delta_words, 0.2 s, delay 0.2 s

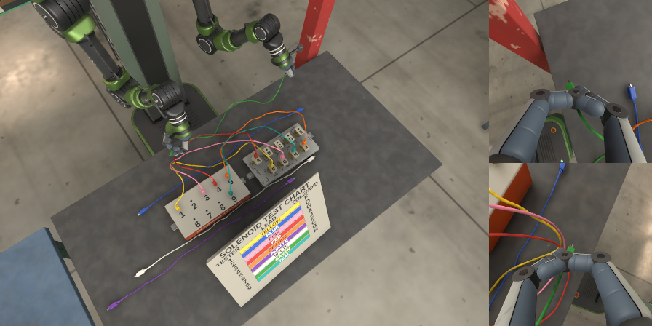R -253 1058 476, -37 87 -32, -89 -23 40, 0, tips 0 -14 146, 12 -21 98, -12 6 142. L 207 1056 843, 46 86 23, 23 14 -96, 0, tips 0 14 146, 12 22 98, -12 -7 143. Base. Camera 1979, 1 93 38, 100 -1 0

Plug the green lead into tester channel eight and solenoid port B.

R right 40 up 2 near 5 tipaway 8 ccw 3 tipright 9t500512495i500500500m500484491 L left 39 near 33 tipnear 8 cw 1 tipleft 10t500487495i500500499m500517490 B500500500
